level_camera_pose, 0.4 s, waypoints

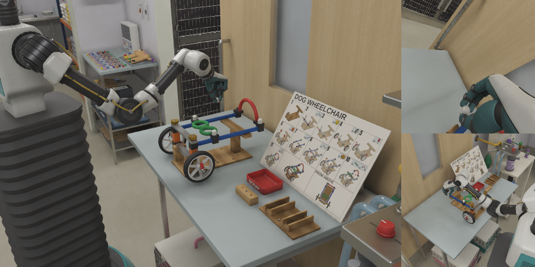R 39 531 1482, 14 99 4, 50 -10 86, 8, tips 14 35 124, 24 59 125, 6 58 125, -10 42 56, -22 42 51. Base. Camera 734, -2 42 91, 100 5 0
R510633621514599504550490586008t500500500i500500500m500500500r500500500l500500500 B500500500

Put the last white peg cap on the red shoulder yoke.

R528635619508600497572496569000t501513496i499493498m500494497l501499500
